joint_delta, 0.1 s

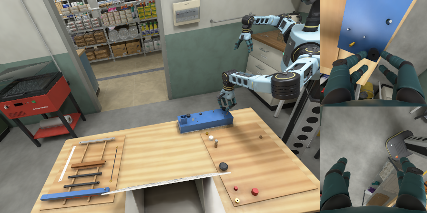R joints 114 87 -100 125 -81 101 69, 362 -341 239, 0 0 -100, -87 50 0, 112, tips 19 -66 131, 19 66 131, -19 66 131, -19 -66 131. L joints 90 71 -106 118 -97 76 14, 407 284 84, 0 0 -100, 82 -57 0, 28, tips 19 22 131, 19 -22 131, -19 -21 131, -19 20 131. Torso joints 719. Base. Camera 361 1186 770, 41 -69 -60, -90 -41 -14

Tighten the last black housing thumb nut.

R500500500500501501500500i500500500 L495476508472506500896501t500501500i500500500m500499500r500502500 B500500500
